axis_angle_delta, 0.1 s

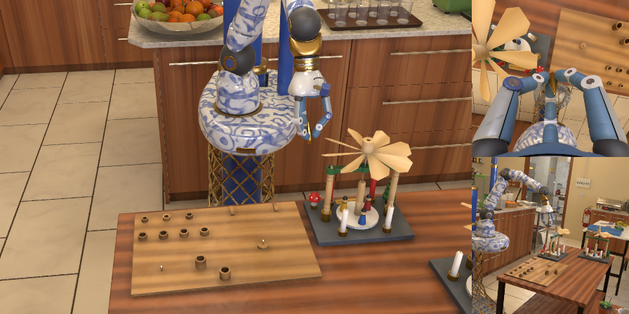R 503 207 277, 26 11 -96, -11 -98 -14, 10, tips 0 -10 146, 14 8 146, -11 7 146. Base. Camera 1608 121 901, -84 -7 -53, -8 100 0

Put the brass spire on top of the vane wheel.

position: -0.3 5.0 1.8; rotation: -0.28 0.71 0.65 6.9; gripper: 0.0; thumb: 0.0 1.5 -0.8; index: -1.9 -1.2 -1.2; middle: 1.9 -1.0 -1.2
base: 0.0 0.0 0.0
